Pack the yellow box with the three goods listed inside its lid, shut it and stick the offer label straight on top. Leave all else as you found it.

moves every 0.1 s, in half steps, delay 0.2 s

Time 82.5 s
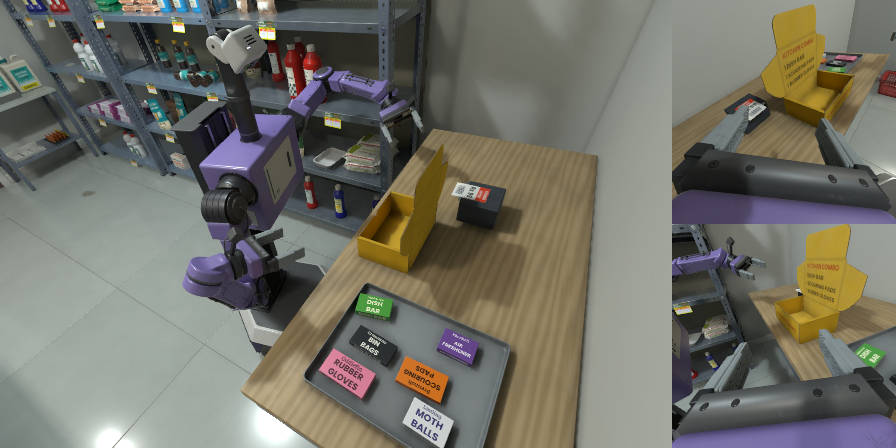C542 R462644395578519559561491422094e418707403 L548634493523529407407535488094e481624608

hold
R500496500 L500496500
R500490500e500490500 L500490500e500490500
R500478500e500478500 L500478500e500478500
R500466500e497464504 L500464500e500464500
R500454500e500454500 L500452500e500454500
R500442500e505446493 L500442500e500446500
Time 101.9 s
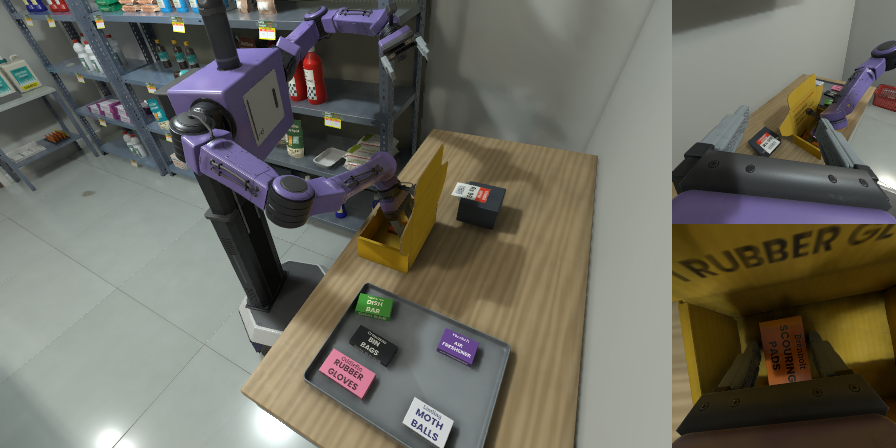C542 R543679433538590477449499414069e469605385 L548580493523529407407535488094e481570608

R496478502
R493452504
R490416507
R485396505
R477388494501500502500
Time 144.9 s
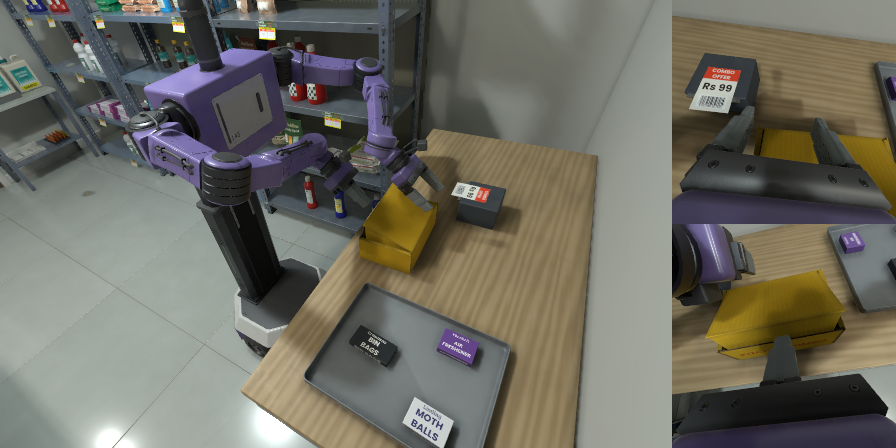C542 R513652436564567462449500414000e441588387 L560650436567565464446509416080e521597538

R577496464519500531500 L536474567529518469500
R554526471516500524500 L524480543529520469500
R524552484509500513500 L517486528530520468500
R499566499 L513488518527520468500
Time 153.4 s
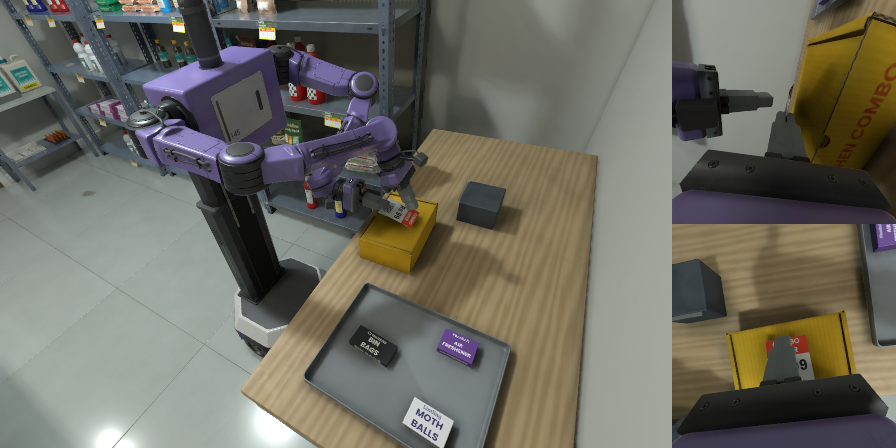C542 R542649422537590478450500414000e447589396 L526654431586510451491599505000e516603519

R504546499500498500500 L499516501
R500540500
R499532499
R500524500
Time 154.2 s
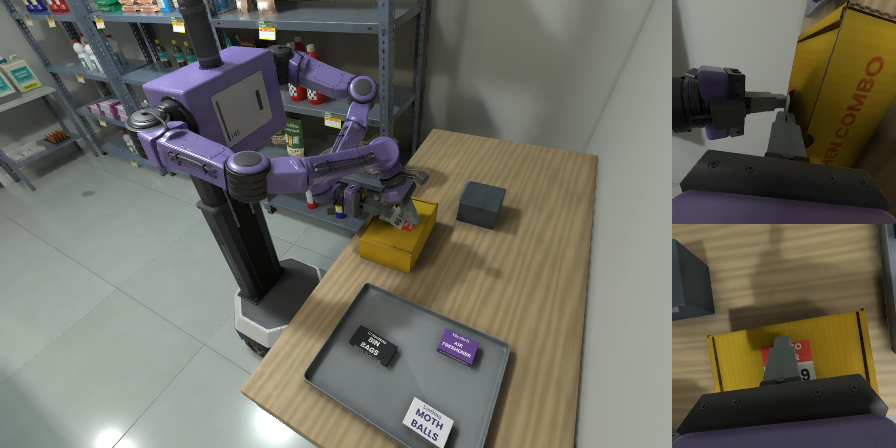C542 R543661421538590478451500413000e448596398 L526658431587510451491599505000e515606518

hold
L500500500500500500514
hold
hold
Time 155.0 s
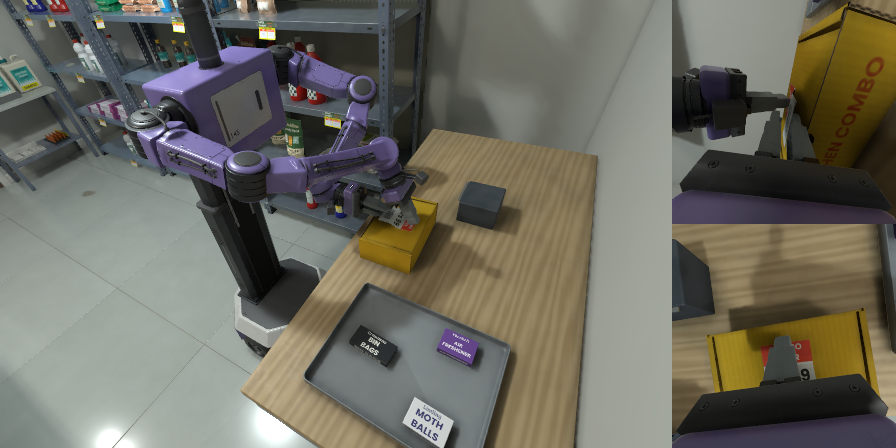C542 R543661421538590478451500413000e448596399 L526658431587510451491599505014e515606518

L445480546503498503503
R501502499 L461474564505498509512
R500488500 L490468579510498518500
R490480504 L520464592514500525510
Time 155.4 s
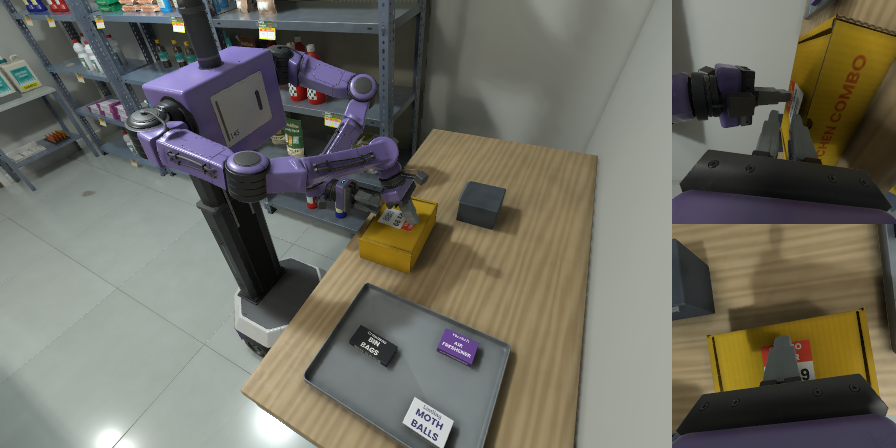C542 R543661421538590478451500413000e448596399 L519656437586512451490599506027e516605519

R474478515 L535458600517500528500
R462490523 L539458602514500528509e512446650
R462504523 L537460599515498526500e498452651
R472516514 L532466584513498523505
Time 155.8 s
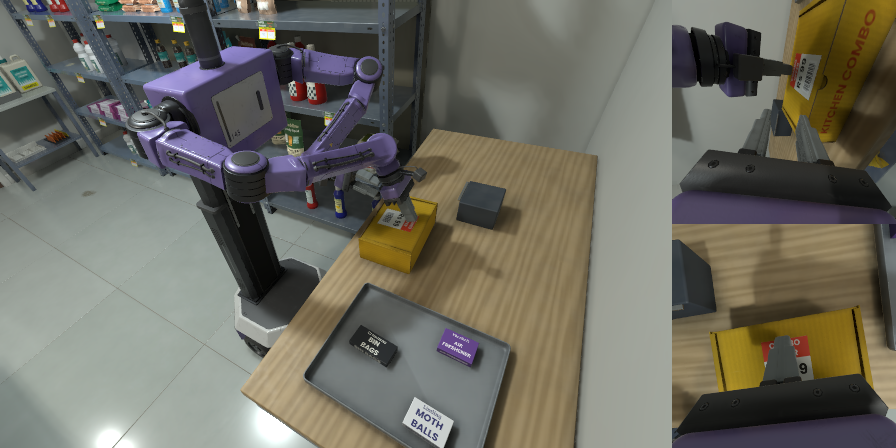C542 R541658423538590479451500413000e447595397 L521650452584528453476596515046e520597534

R485524508 L526472565510500520500
R494524502 L517482544506500513500
hold
hold
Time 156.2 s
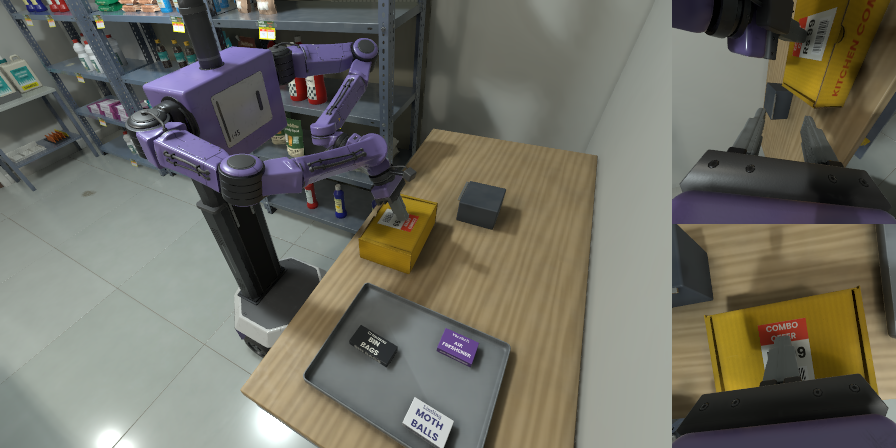C542 R537661425538590478451500413000e445595394 L526644466579542455463591521050e519589558

L503500500
R499502499
R497488500
R487480506
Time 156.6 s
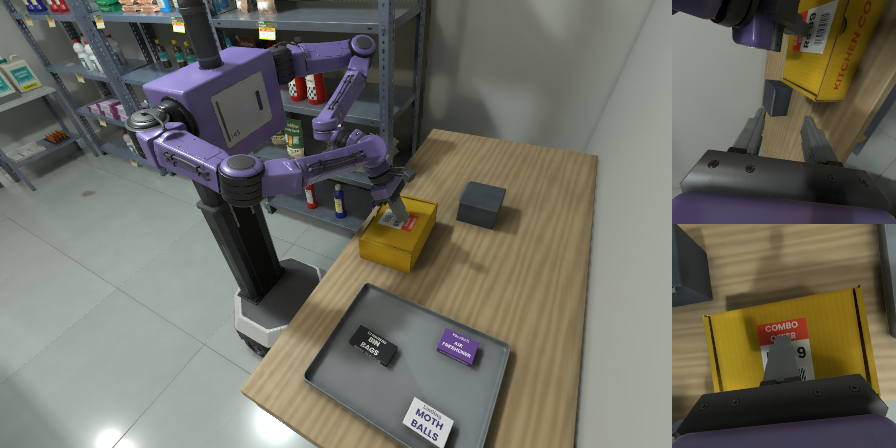C542 R537661425538590478451500413000e445596394 L527643468578544456462590522050e518588563

R471478515
R460490522
R460504522
R472518517
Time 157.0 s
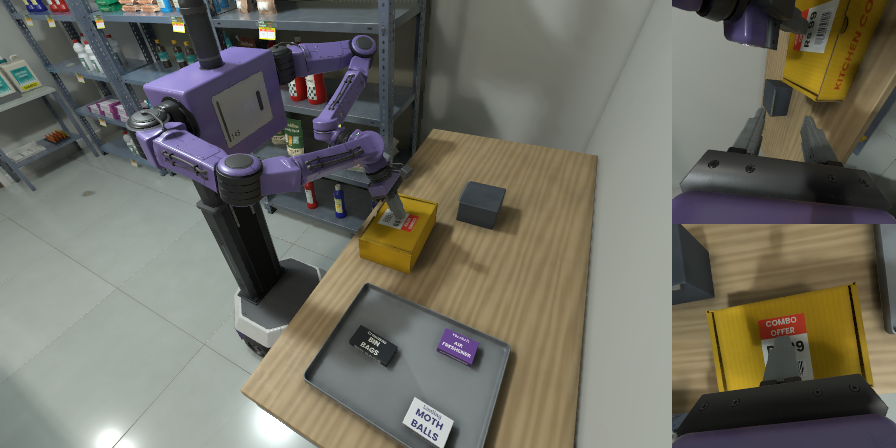C542 R534658427538590478451500413000e445594393 L527643468578544456462590522050e518588563

R484526509
R494526505
hold
hold
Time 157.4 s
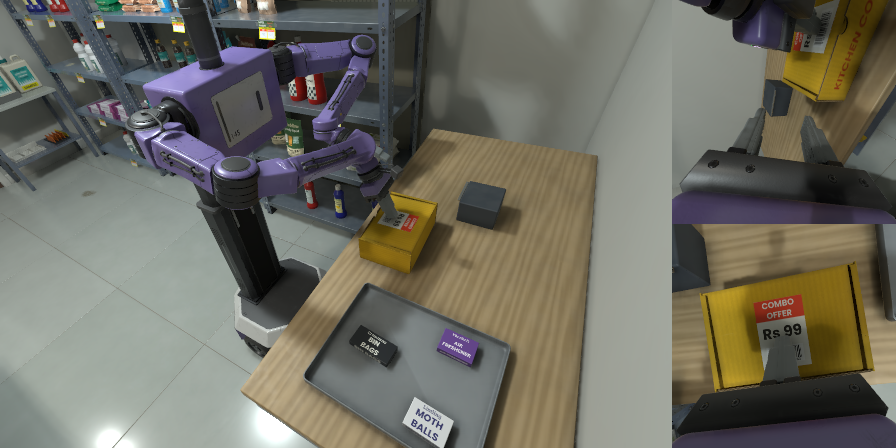C542 R529661429538590478451500413000e443594391 L527643468578544456462590522050e518588563

hold
R499498501
R499478501
R490450495501500501510
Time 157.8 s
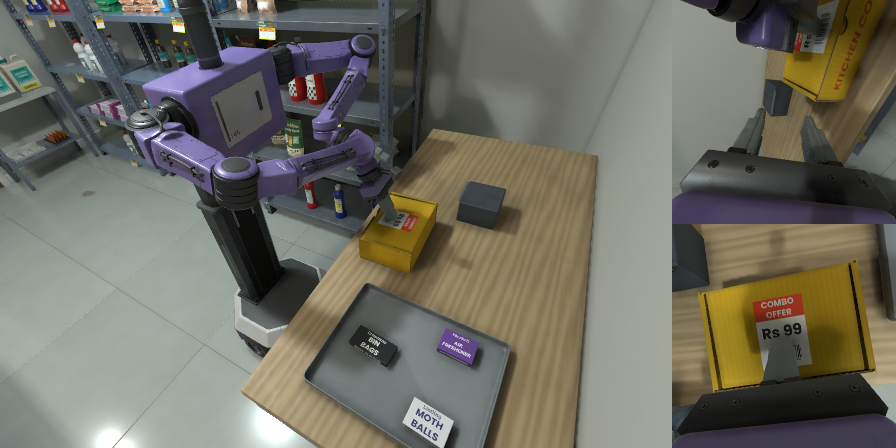C542 R529661429538590478451500413000e443595391 L527643468578544456462590522050e518588562

R477418486
R455410473500500500527
R434414459
R422424449500500500540
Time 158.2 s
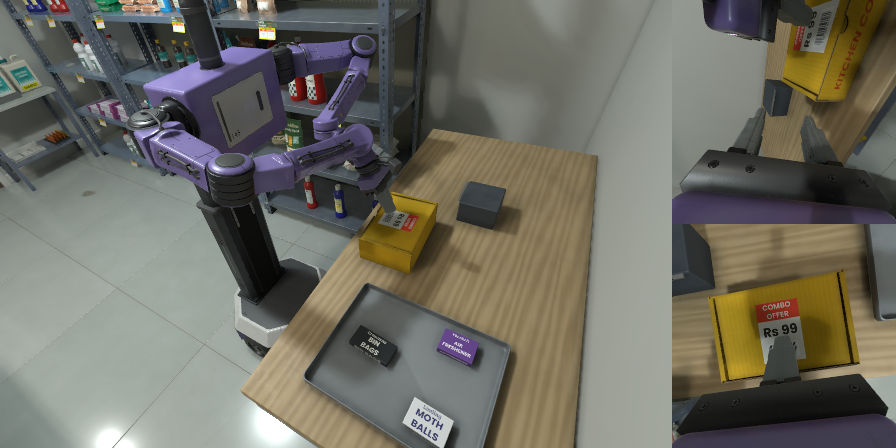C542 R527653428538590479451500413000e442591389 L527643468578544456462590522050e518588563

R418430444
R425440452500500500508e428470443
R440452462e440478457
R459468475e461488474
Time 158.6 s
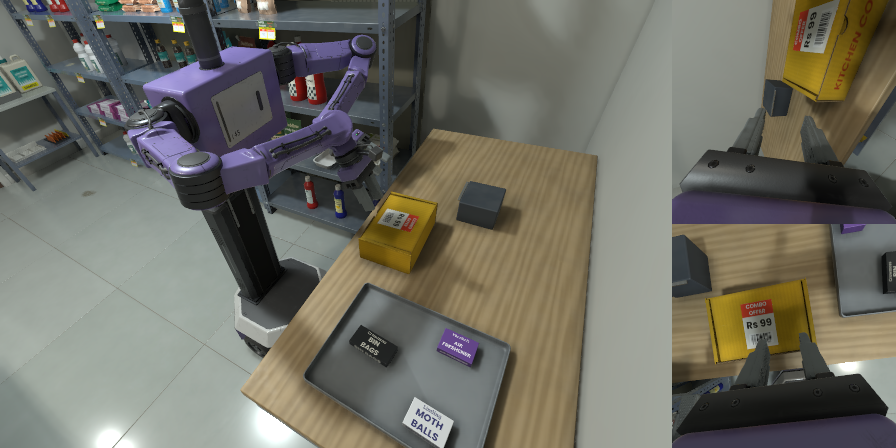C542 R514639420539590479451500413051e432582378 L527643468578544456462590522050e518588563

hold
hold
hold
R500500500
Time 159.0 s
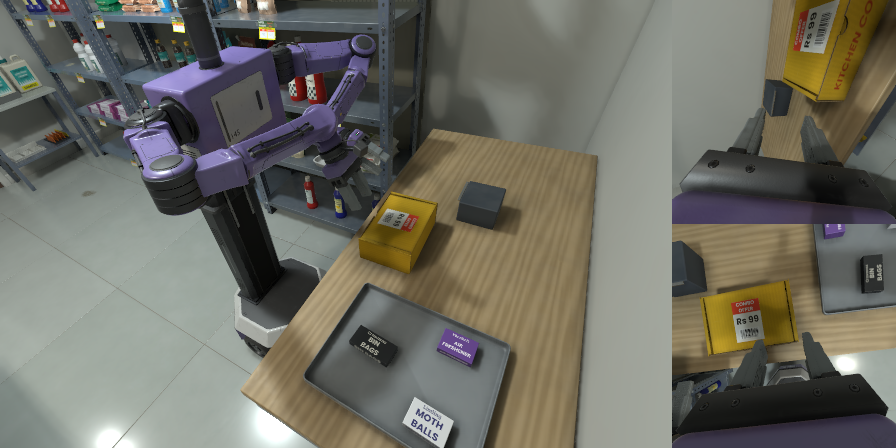C542 R508634416539590479451500413051e424580372 L527643468578544456462590522050e518588562

hold
hold
hold
hold
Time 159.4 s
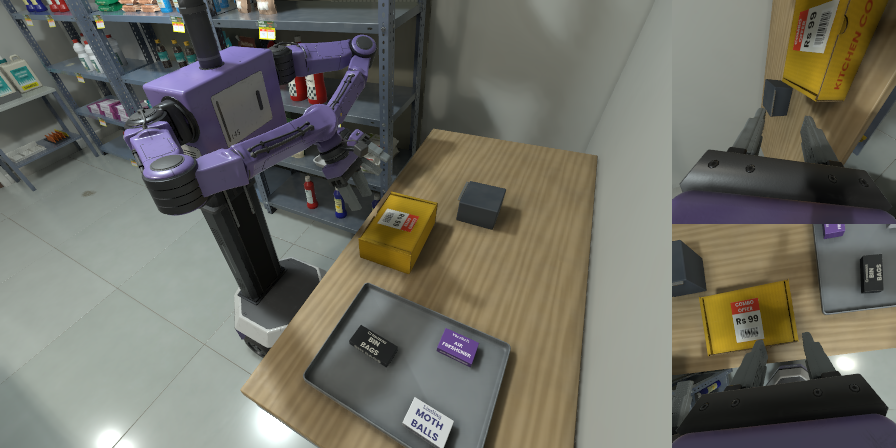C542 R508634416538590478451500413051e424580372 L527643468578544456462590522050e518588562

hold
hold
hold
hold
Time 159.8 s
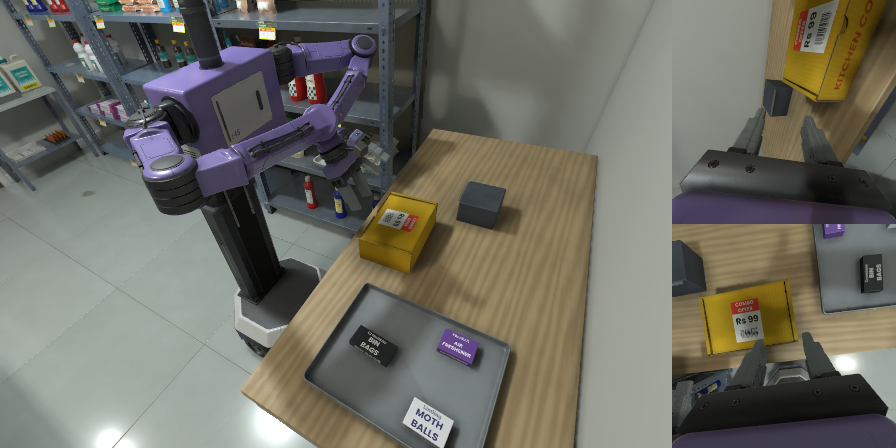C542 R508634416538590478451500413051e424579372 L527643468578544456462590522050e518588562

done
